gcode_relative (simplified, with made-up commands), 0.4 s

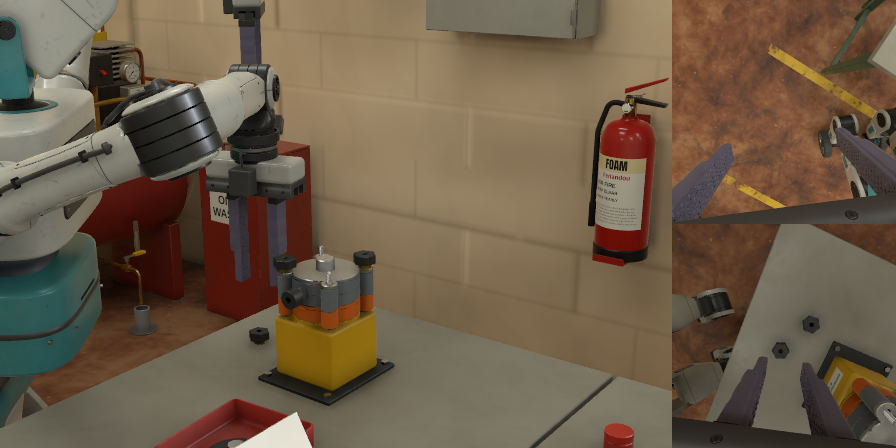R 386 -30 105, 0 0 -100, 91 -42 0, 42. L 350 445 295, 0 0 -100, 0 -100 0, 128. Camera 484 -1299 572, 1 95 -30, 100 -1 -2

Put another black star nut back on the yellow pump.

T1 G91 G1 X-3.1 Y3.1 Z-57.3 A-0.2 B0.1 C34.2 S41.9
